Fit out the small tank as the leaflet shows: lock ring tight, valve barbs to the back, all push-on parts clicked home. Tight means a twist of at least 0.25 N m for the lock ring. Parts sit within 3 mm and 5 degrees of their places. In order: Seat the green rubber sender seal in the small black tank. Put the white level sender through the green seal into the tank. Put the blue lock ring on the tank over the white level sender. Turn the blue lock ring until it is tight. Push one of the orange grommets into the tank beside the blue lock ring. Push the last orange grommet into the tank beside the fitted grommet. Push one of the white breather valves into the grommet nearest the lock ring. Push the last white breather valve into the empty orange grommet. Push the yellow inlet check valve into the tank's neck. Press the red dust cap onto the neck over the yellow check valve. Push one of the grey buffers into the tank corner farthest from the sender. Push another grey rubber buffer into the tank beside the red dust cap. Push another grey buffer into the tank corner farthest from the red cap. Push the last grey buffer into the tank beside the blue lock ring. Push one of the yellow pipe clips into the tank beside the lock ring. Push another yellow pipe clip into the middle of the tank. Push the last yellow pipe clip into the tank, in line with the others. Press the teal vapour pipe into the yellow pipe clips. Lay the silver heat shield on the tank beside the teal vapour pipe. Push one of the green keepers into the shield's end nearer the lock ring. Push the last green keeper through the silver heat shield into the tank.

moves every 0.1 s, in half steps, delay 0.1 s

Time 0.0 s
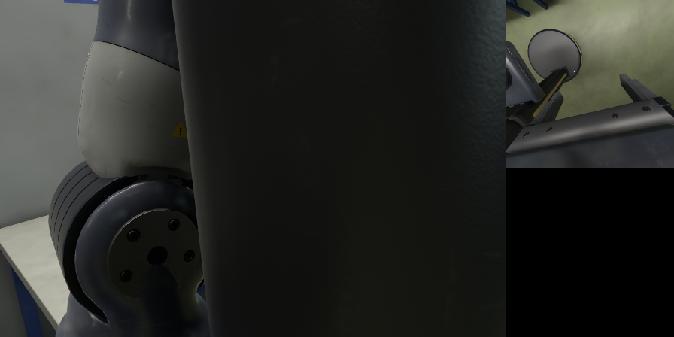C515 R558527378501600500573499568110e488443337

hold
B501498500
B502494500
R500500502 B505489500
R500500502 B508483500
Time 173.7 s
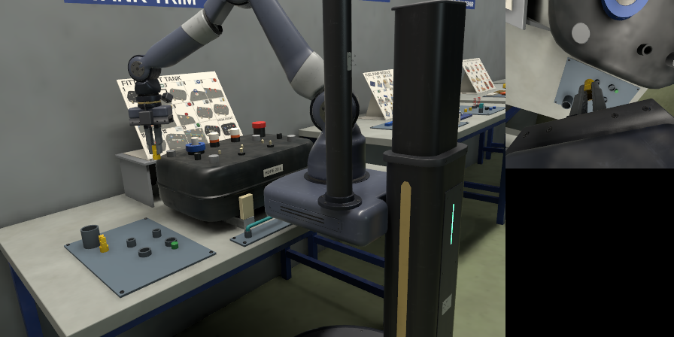C515 R428557528499600501599501489011e497457506

R560460523500466498500
R566468527500466498500
R568476529500464500500
R570482529500464500500
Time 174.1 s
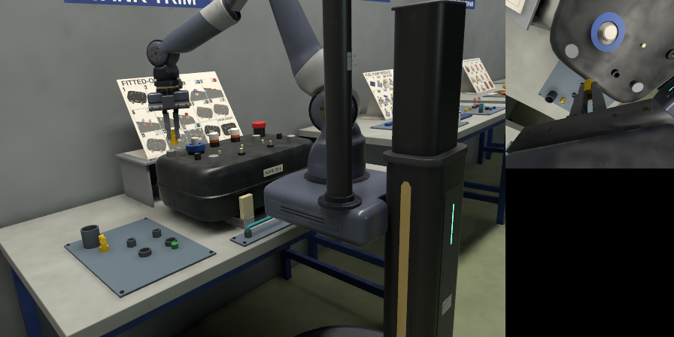C515 R441549533499600500599501515011e509450506

R570488527500466498500
R572494527500466498500
R574502529500464500500
R572508529502464500500
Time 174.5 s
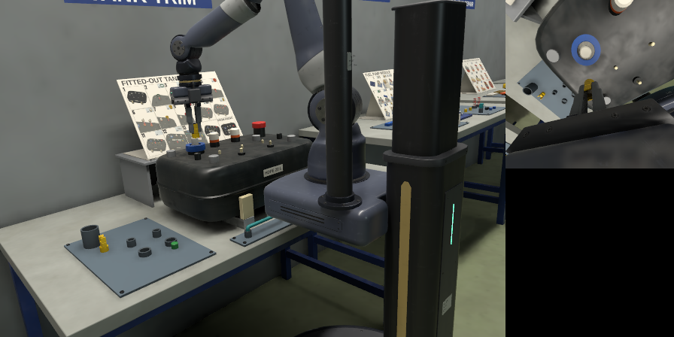C515 R456547539499600500591501541011e520446506

R566520527502464500500
R556534521500468498500
R534538514500476498500
R514534506500484500500
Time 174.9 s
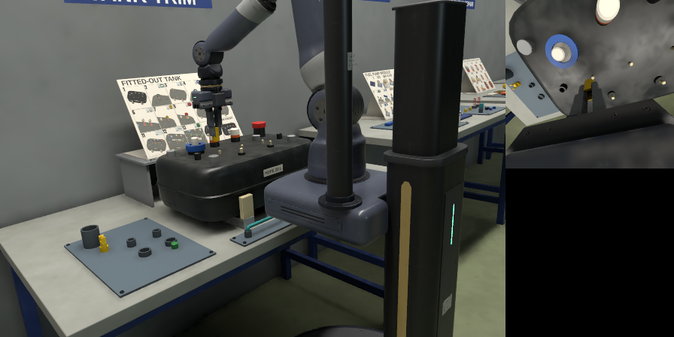C515 R469553544500600500578500562011e526444506

R504520502
R502506500
hold
hold
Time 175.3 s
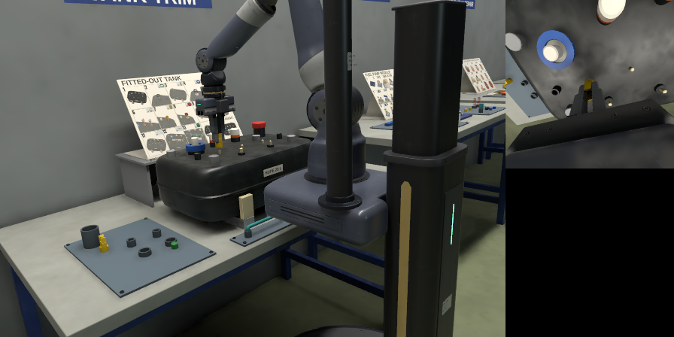C515 R470557544499600500575500566011e525445507

R500510500
R500520500
R502526500
R502524500
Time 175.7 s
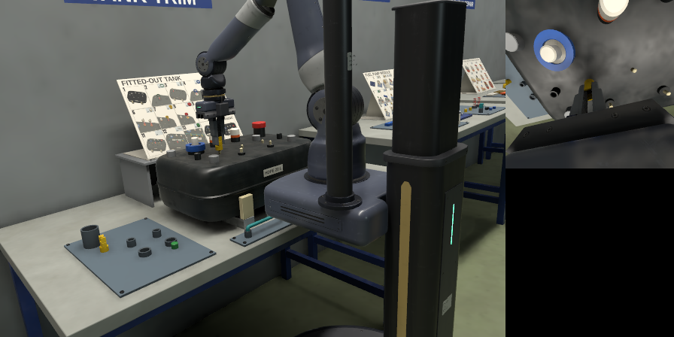C515 R470560544499600500575500566011e523445508

R502524500
R502522500
R502516500
hold
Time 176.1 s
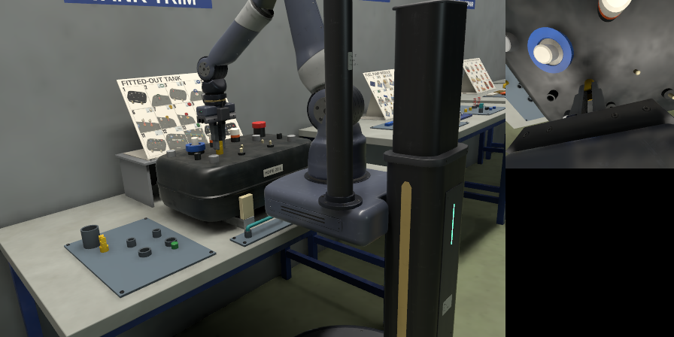C515 R470562544499600501575500566011e522446509

R502504500
R500494500
R500492500
hold
